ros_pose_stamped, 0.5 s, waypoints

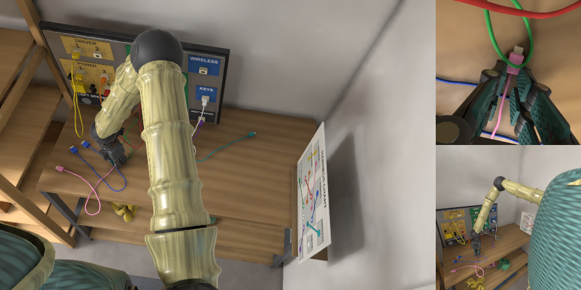R 700 -42 783, 3 -4 -100, -77 -64 0, 16. Camera 33 -214 1954, 49 -17 -85, -21 -98 8
pose: {position: {x: 0.6996, y: -0.0417, z: 0.7828}, orientation: {x: 0.905, y: -0.424, z: 0.024, w: 0.011}}
gripper: {position: 0.0157}

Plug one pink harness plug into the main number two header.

pose: {position: {x: 0.7001, y: -0.0410, z: 0.7818}, orientation: {x: 0.905, y: -0.424, z: 0.027, w: 0.011}}
gripper: {position: 0.0078}
